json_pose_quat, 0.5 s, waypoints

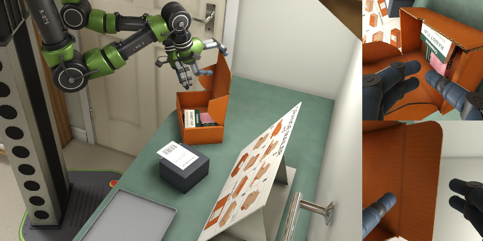R 580 -35 274, 76 35 -54, 49 23 84, 65, tips 0 -42 145, 12 40 147, -12 40 146. L 490 64 120, 35 -80 -48, -5 50 -87, 6, tips 0 12 146, 12 -11 147, -12 -11 147. Base. Camera 437 -1145 908, 2 78 -62, 100 -1 2
{"right": {"position": [0.580, -0.035, 0.274], "rotation": [0.258, 0.475, 0.739, 0.402], "gripper": 0.065, "thumb": [0.000, -0.042, 0.145], "index": [0.012, 0.040, 0.147], "middle": [-0.012, 0.040, 0.146]}, "left": {"position": [0.490, 0.064, 0.120], "rotation": [0.143, -0.112, 0.853, -0.489], "gripper": 0.006, "thumb": [0.000, 0.012, 0.146], "index": [0.012, -0.011, 0.147], "middle": [-0.012, -0.011, 0.147]}, "base": [0.000, 0.000, 0.000]}

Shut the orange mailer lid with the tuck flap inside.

{"right": {"index": [0.012, 0.041, 0.146], "middle": [-0.012, 0.041, 0.146]}, "left": {"position": [0.489, 0.064, 0.093], "rotation": [0.142, -0.112, 0.853, -0.489]}}
